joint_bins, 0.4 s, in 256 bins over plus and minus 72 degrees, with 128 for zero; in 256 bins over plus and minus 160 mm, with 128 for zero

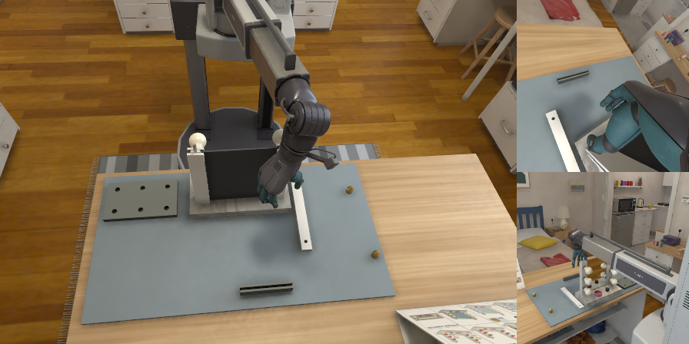R joints -13 97 208 -18 -89 71, 740 125 213, -12 27 -96, 51 -81 -29, 58, tips 15 11 122, 21 83 123, 4 83 123, -13 84 120, -28 85 105. Torso joints 638. Base. Camera 1184 1 973, -56 7 -83, 5 100 5

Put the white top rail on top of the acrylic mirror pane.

113 114 166 106 113 179 153 128 128 128 128 129 129 128 129 128 128 128 128 129 127 128 128 128 128 128
